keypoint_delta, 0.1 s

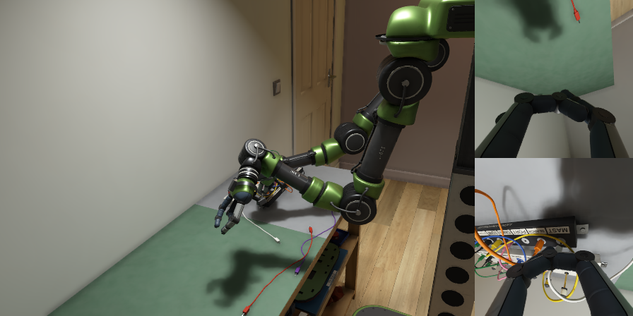R 74 759 1427, -14 87 48, -64 30 -71, 0, tips 0 -6 148, 12 -20 99, -12 13 146. L -80 586 898, -53 77 -34, 32 -19 -93, 0, tips 0 18 145, 12 21 97, -12 -20 147. Base. Camera 1624, -3 39 92, 100 7 0

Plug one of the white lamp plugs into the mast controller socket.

R499505503t500514494i500499498m500481491 L500500500501499496498501504t500501500i500500501m500500500 B500500500
